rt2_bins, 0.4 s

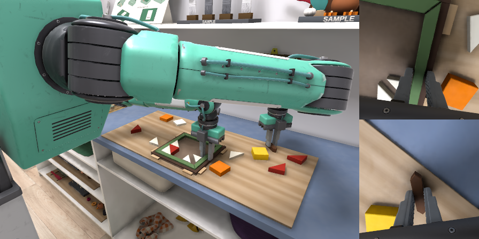R 685 -382 33, 0 1 -100, 74 -67 0, 16. L 460 -219 32, 0 0 -100, -1 -100 0, 22. Base. Camera -138 -569 484, 72 57 -41, 61 -79 -2

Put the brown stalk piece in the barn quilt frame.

0 128 128 143 128 128 128 235 128 128 142 128 128 128 205 128 128 128
